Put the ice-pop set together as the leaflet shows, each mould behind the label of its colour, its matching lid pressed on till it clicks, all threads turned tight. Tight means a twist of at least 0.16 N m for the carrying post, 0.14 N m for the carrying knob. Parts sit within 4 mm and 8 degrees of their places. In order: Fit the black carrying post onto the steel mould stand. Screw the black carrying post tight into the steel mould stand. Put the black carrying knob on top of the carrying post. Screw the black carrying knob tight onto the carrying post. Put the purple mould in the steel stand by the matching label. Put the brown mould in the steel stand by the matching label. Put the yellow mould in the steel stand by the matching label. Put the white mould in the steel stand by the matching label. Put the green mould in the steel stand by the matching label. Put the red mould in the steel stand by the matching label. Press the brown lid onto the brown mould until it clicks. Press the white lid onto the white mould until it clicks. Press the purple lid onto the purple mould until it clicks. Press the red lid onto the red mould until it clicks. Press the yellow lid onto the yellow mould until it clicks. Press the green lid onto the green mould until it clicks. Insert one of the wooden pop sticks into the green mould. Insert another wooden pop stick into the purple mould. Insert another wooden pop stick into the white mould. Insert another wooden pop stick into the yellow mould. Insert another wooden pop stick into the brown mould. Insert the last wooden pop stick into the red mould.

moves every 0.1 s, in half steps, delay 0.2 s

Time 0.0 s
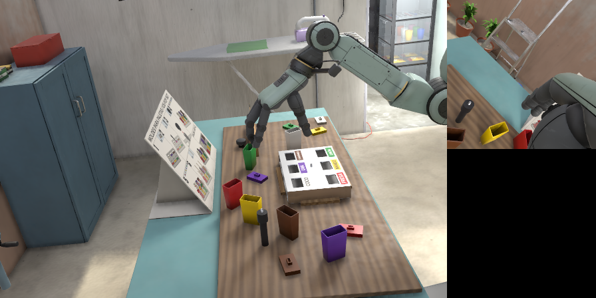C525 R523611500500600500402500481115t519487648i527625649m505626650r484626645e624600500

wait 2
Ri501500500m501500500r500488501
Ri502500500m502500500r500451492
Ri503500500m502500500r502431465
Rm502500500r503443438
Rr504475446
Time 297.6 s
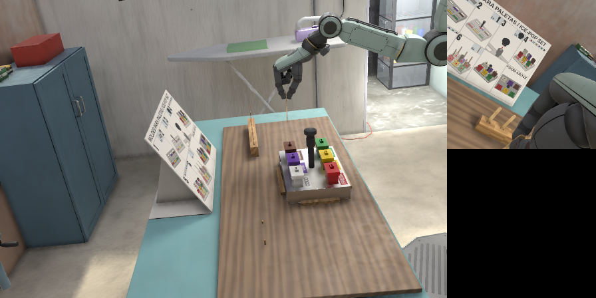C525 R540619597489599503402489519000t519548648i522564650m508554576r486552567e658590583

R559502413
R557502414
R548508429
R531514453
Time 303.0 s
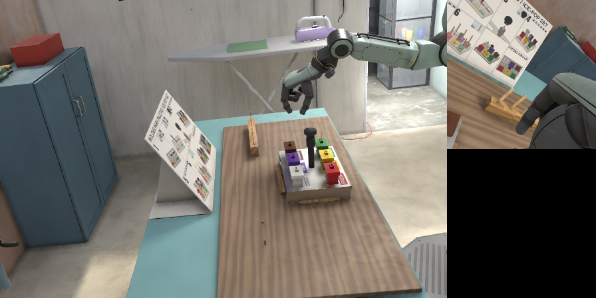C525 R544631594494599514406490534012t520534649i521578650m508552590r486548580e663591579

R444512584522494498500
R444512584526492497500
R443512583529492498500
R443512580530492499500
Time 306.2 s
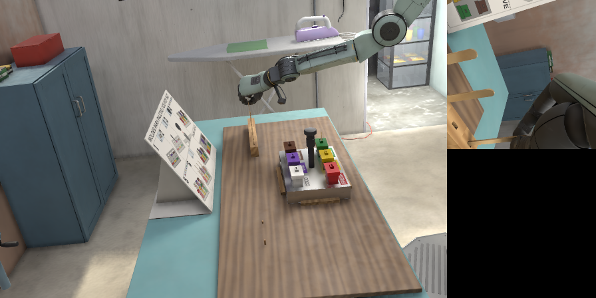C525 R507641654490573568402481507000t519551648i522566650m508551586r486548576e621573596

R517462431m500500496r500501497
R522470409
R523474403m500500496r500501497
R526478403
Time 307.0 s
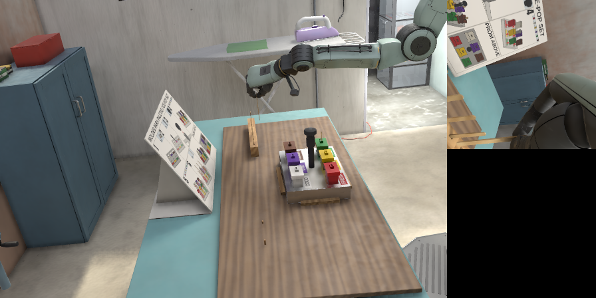C525 R516625623490573568402481507000t519551649i522566650m508553577r486550569e637584582

R525482402
R525484402
R525488402
R525490399
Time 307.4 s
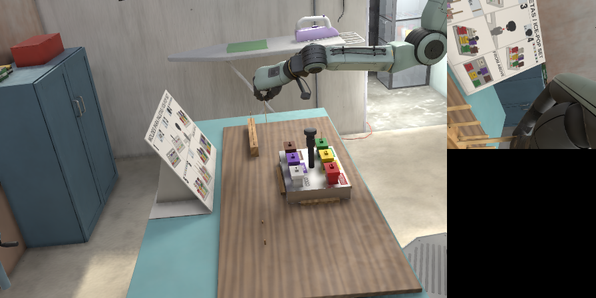C525 R521621601490573568402481507000t519550649i522566650m508554576r486551567e642586576

R524490397
R523494400500502500500
R523498400
R525500399
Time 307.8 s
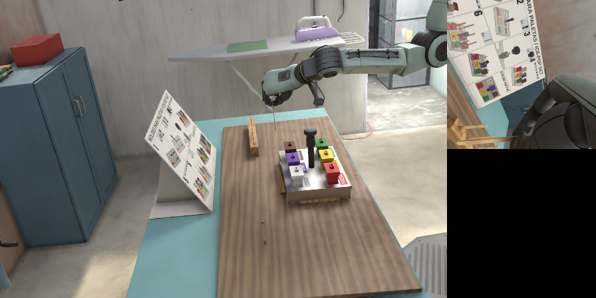C525 R527618579490573568402481507000t519550649i522566650m508554576r486551567e644586569

R525500399
R523502403
R521502410
R515508435
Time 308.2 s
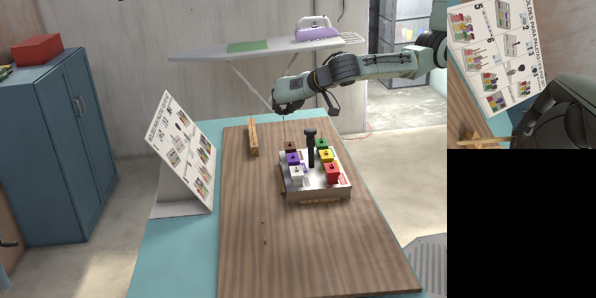C525 R532619558491573568402480507000t519550649i522566650m508554576r486551567e644585562

R510514461
R503510485
hold
R500500500
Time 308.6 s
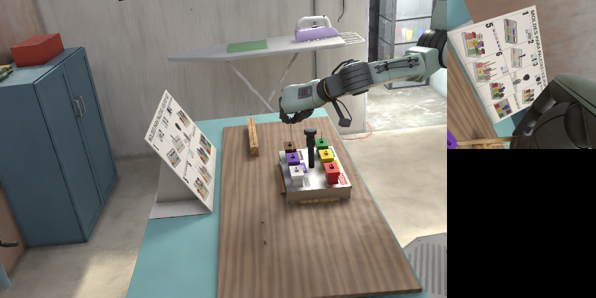C525 R535620545491573568402480508000t519550649i522566650m508554576r486551567e643583555

hold
hold
hold
R501502504497502502500
R502506506495504504500
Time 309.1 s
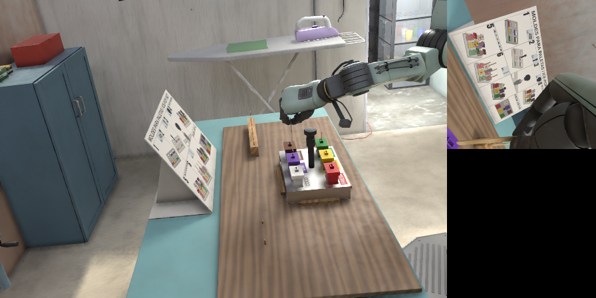C525 R535621545491573568402481508000t519550649i522566650m508554576r486551567e642583555

R501510504
R500514500
R500520500
R500522500
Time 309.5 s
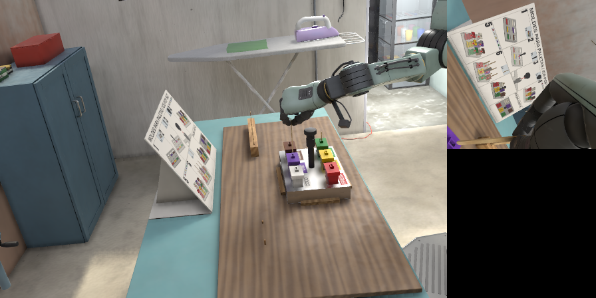C525 R536622546491574567403479510000t519550649i522566650m508554576r486551567e643583556

hold
R500504500
hold
hold
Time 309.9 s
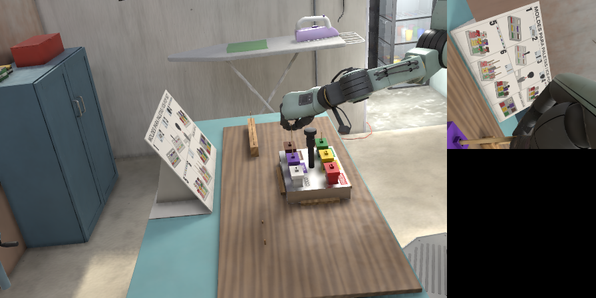C525 R536626546491574567403479510000t519550649i522566650m508554576r486551567e643583556

R500516500
R500534500
R500550500
R500560500
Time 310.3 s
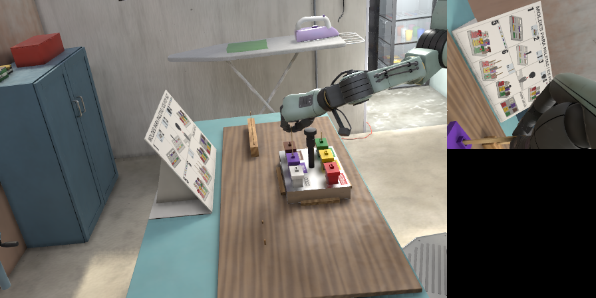C525 R536628546491574567403479510000t519550649i522566650m508554576r486551567e643583556

R502560499
R502550499
R500536500
R500524500
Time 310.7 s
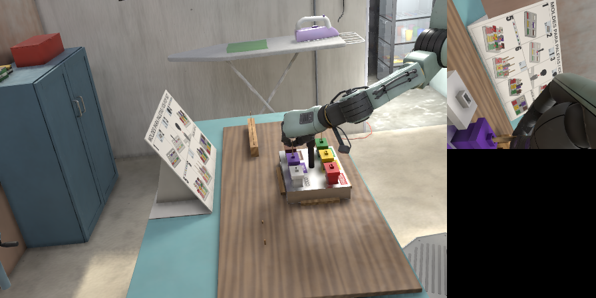C525 R536641546491574567403479510000t519550649i522566650m508554576r486551567e641582554

R500512500
hold
hold
Rt502507498i501492498
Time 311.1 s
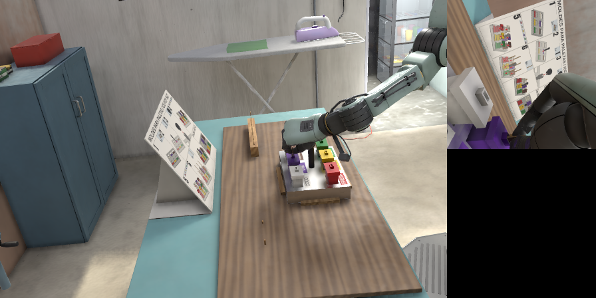C525 R536645546491574567403479510000t519550649i522566650m508554576r486551567e640581553

Rt500502499i500497499
Rt500499500i500500499
Ri500501500
Ri500501500
Rt500499500i500501500
Rt500497500i500503500
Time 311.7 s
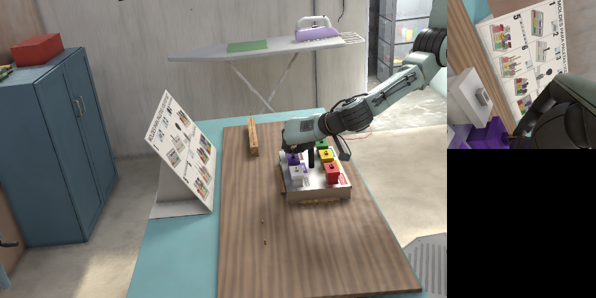C525 R536645546491574567403479510000t519549649i522568650m508554576r486551567e640581554

Rt500490500i499507500m500499503r500499503
Rt500492500i499506500m500500505r500497507
R500498500i499503500m500497507r500497508
R500484490i500499500m499499508r500499507
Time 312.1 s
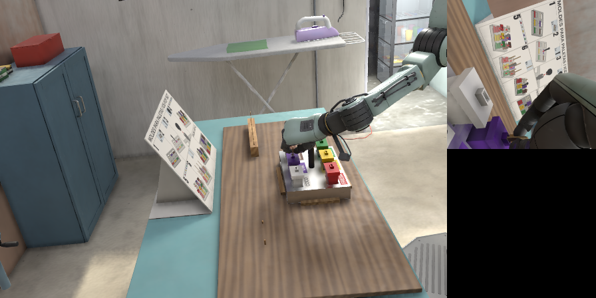C525 R536645546491574567403479510000t519545649i522571650m508553577r486551568e640581554

R498468481i500498500r500500505
R498460478m500502504
R498464478m500500503r500500502
R500478487m500500503
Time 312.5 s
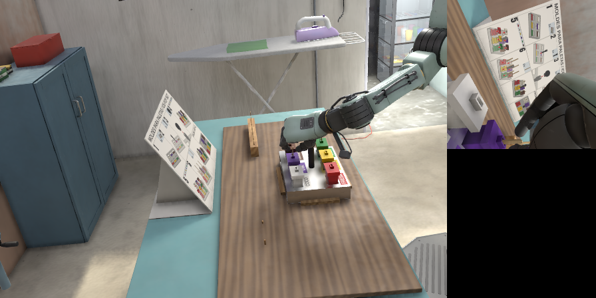C525 R536642544491574567403479510004t519540649i521573650m508552586r486548578e640581553

R499492496
hold
hold
R492486509497500500500t500496500i499503500
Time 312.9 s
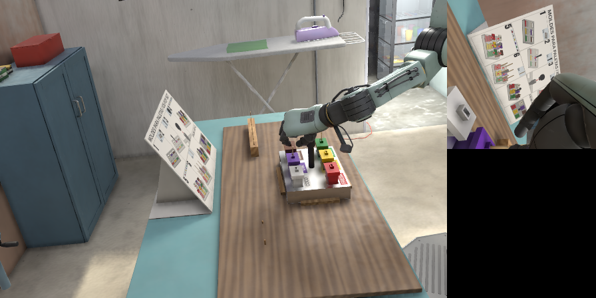C525 R535637541491574567403479510004t519540649i521573650m508552590r486548579e640581552

R482474522493500501500t500495500i499505500
R463474550484500500500
R445482576477498500500
R439488591473498501500
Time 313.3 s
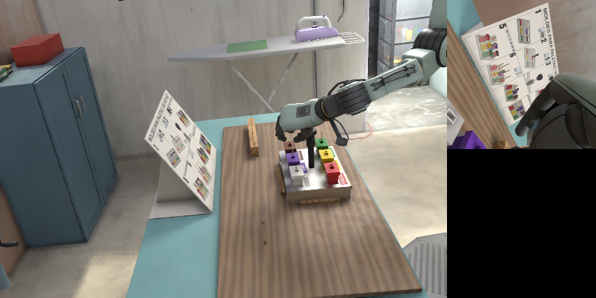C525 R532633544491577563403480511009t519536649i521576650m508552590r486548579e640581553

R440490595470498501500
R443490598470498501500
R447494600470500501500
R455500604470500501500
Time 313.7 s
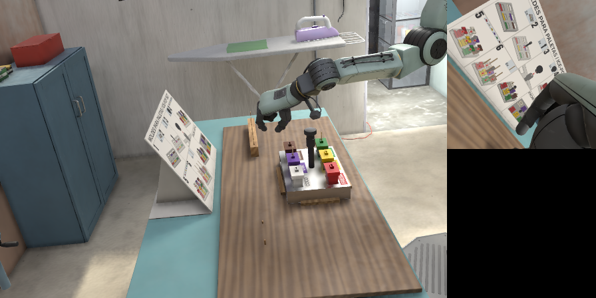C525 R519631563491588546402483513011t519535649i521577650m508552590r486548579e637582563

R463504608470498503500
R475512611471498502500
R486520612471500502500
R491522609471500502500
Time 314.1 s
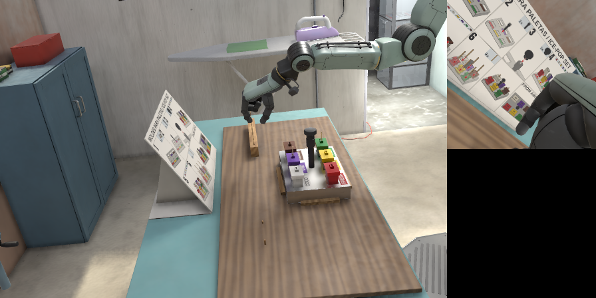C525 R510632585490596525402486516011t519535649i521577650m508552590r486548579e632581575

R495524601474500503500
R496524576481500502500
R500526546490500500500
R500514520496500501500
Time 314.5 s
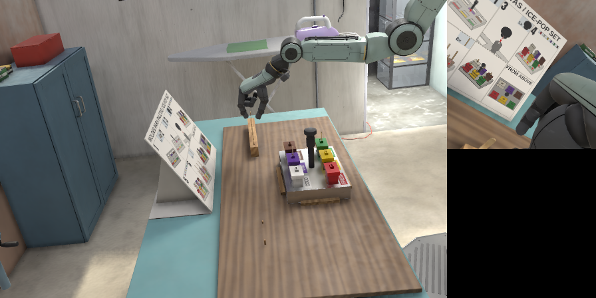C525 R508637607490599505402489519011t519535649i521577650m508552590r486548579e629579587

hold
R500500500500500500500
hold
hold
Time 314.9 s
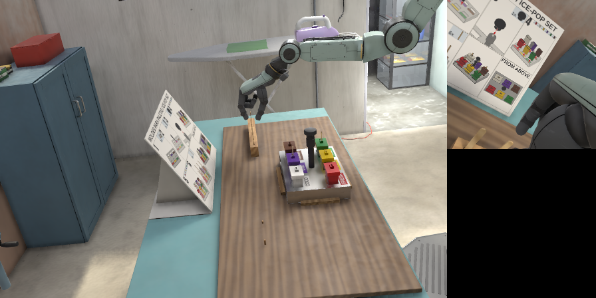C525 R508639611490599502402489519011t519535649i521577650m508552590r486548579e628579590

R500500500
hold
R500506497t500505500i500497500
R499520498t501506500i501495500
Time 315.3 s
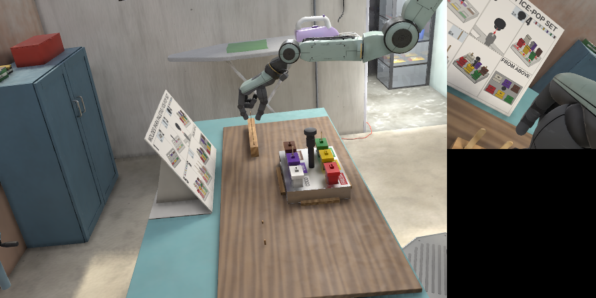C525 R508639611490599502402490519011t519535649i521577650m508552590r486548579e628578591

R497530500t501506500i501495500
R497534500t500505500i500495500
R497524500t500505500i500495500
R499510498t500505500i501495500
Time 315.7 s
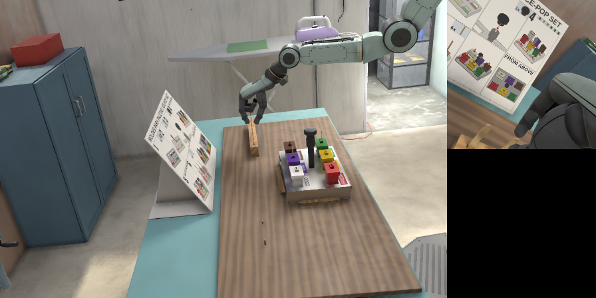C525 R508644610490599502402490519002t520541649i521572650m508552590r486548579e627578591

Rt500505500i501495500
Rt500505500i501495500
Rt500503500i500496500
Rt500504498i500496498m500500499
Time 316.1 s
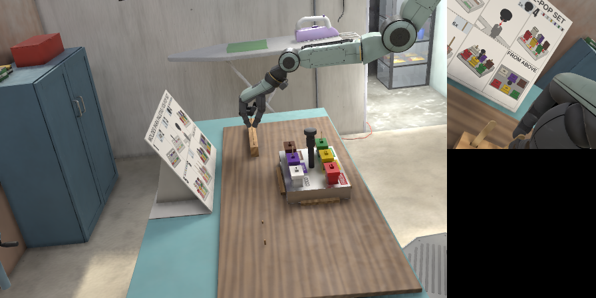C525 R507647610490599502402490519000t520547649i522567651m508552590r486548579e626577591

Rt500507497i501492497m500500496r500500497
R500490500t501510496i502491496r500500496
R500472500m500500496
R500452500i501491497m500500496r500500497
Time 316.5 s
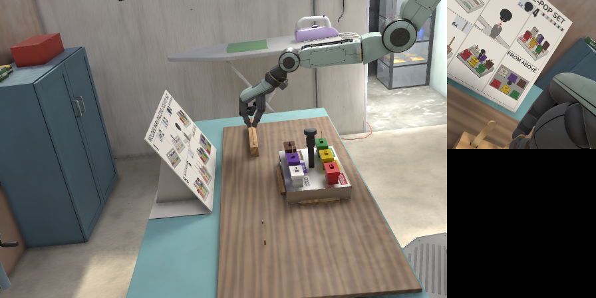C525 R507646610490599502402490519000t519548648i522565650m508552587r486549578e626577591

R500440500m500500496r500500497
R500426500m500500496r500500497
R500414497m500500496r500501497
R505410481
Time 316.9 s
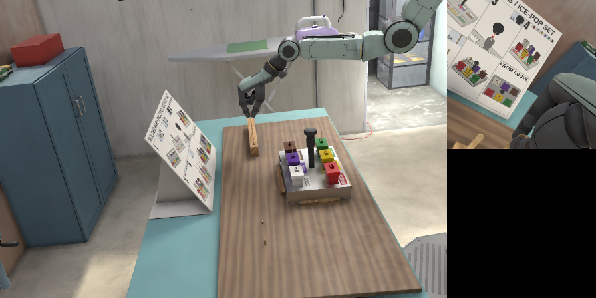C525 R507637610489599502402489519000t520549648i522565650m508552583r486549574e628578590

R514416456m500500497r500501497
R521436433
R527460415m500501497r500501497
R532482404
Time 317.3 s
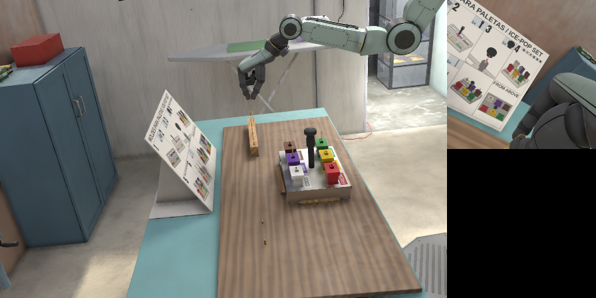C525 R509616604489599502402489519000t519549648i522565650m508553578r486550570e629579588

R531496400
R531502400
R532504401
R532508401
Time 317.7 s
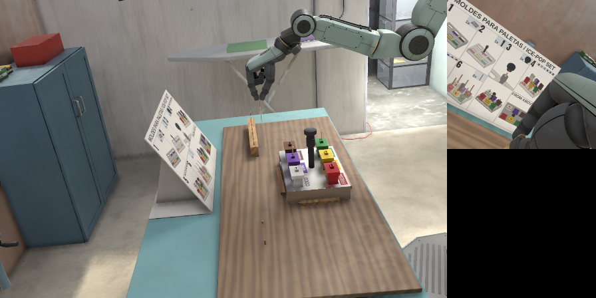C525 R516613583489599502402489519000t519549648i522565650m508554576r486551568e635582581

R530510403
R532510401
R530510403
R530512403
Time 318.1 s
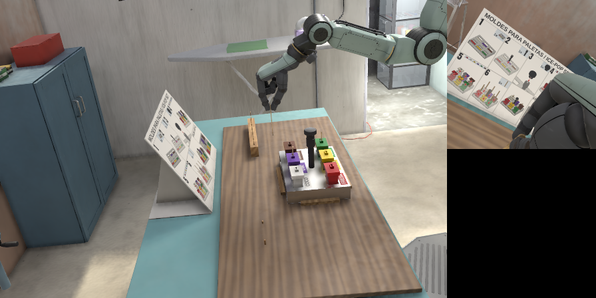C525 R523614562489599502402489519000t519549648i522565650m508554576r486551568e640585574

R532512404
R532512404500502500500
R530510408
R525512425499500498500
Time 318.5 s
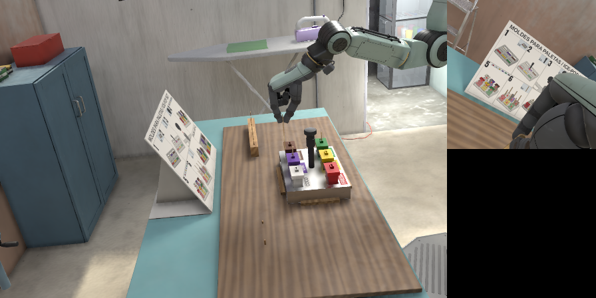C525 R530617540489599502402489519000t519549648i522565650m508554576r486551568e644586568

R516516449
R507516474
R502508493
hold
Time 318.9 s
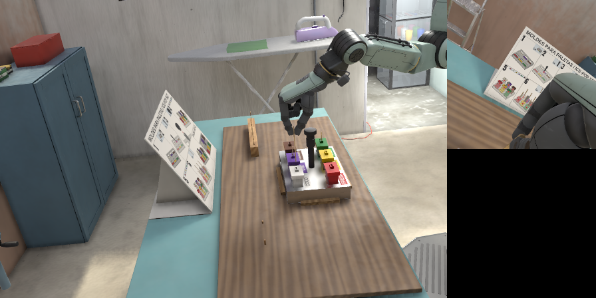C525 R535620525490599502403490520000t519549648i522565650m508554576r486551568e645585562

hold
hold
R502502499498498501500
R502506499497496502500
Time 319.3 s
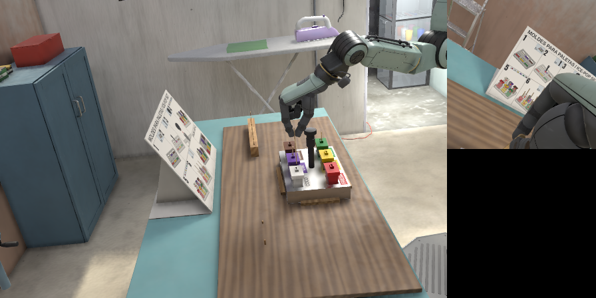C525 R535620525490599502402490520000t519549648i522565650m508554576r486551568e645585562

R503510500497498502500
R500514500
R500518500
R500520500
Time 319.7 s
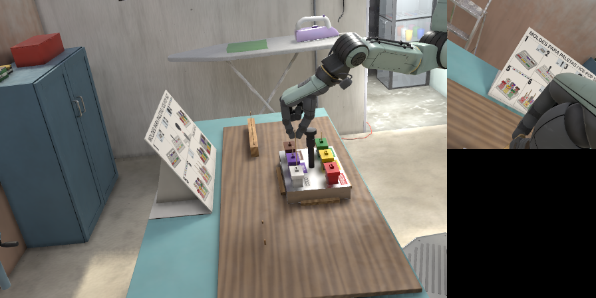C525 R535622525489599500402489518000t519549648i522565650m508554576r486551568e647586563

R500514500
hold
hold
hold
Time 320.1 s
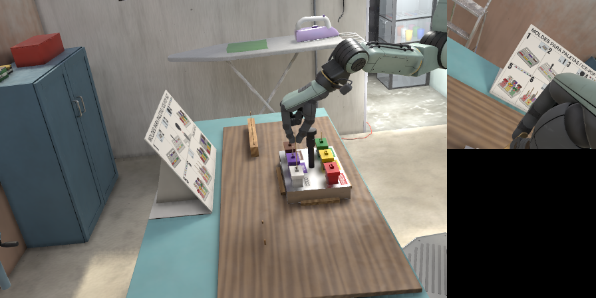C525 R535625525488599500402489518000t519549648i522565650m508554576r486551568e647586563

R500490500
R500480500
R499484498
R500494500
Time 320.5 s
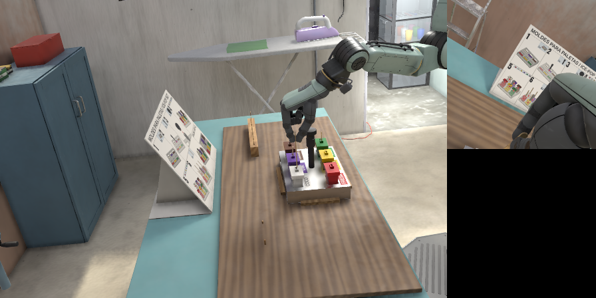C525 R535624525488599500402489518000t519549648i522565650m508554576r486551568e647586563

R500498500
Rt503508498r500501500
hold
R500504500501502502500
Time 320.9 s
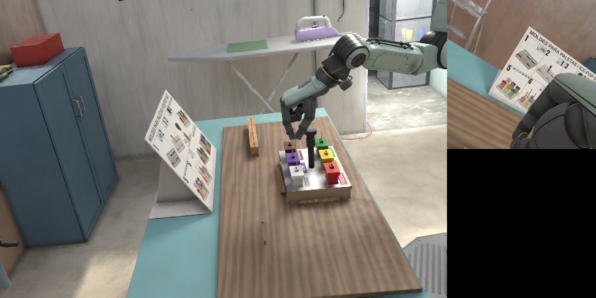C525 R535622525488599500402489518000t519549648i522565650m508554576r486551568e647586563

R498506501501506502500
R498508501
R499510498
R500518500
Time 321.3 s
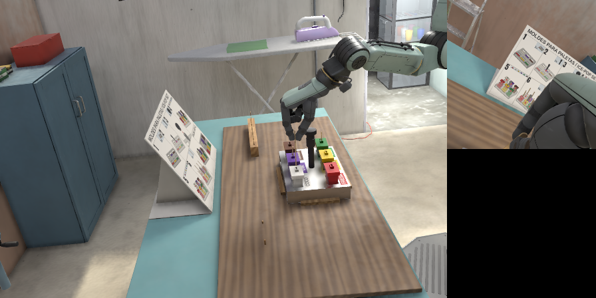C525 R535623525488599501403488521000t519549648i522565650m508554576r486551568e647586563

R500520500
R501514502
hold
hold
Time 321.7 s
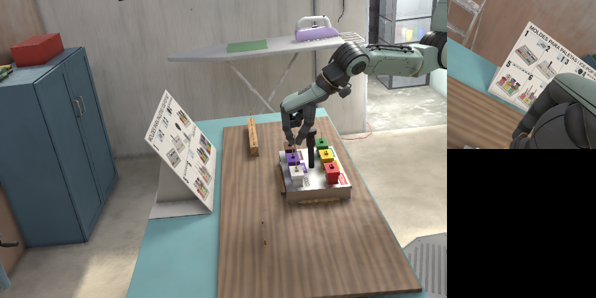C525 R535627525488599501403488521000t519549648i522565650m508554576r486551568e647586563

hold
R500516500
R500534500
R500552500
R500560500
